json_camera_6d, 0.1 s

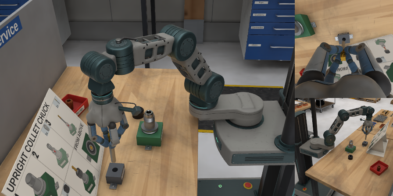R -115 132 982, 5 82 58, -88 31 -36, 10, tips 0 -17 156, 15 0 156, 0 11 156, -13 0 156. Base. Camera 834, -5 -81 -58
{"arm": {"position": [-0.115, 0.132, 0.982], "rotation": [0.473, 0.490, -0.733, -0.880, 0.308, -0.361], "gripper": 0.010, "thumb": [0.000, -0.017, 0.156], "index": [0.015, 0.000, 0.156], "middle": [0.000, 0.011, 0.156], "ring": [-0.013, 0.000, 0.156]}, "base": [0.000, 0.000, 0.000]}

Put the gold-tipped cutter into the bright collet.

{"arm": {"position": [-0.117, 0.122, 0.976], "rotation": [0.473, 0.488, -0.734, -0.880, 0.310, -0.361], "gripper": 0.000, "thumb": [0.000, 0.001, 0.146], "index": [-0.011, 0.000, 0.139], "middle": [0.000, -0.015, 0.138], "ring": [0.013, 0.000, 0.140]}, "base": [0.000, 0.000, 0.000]}
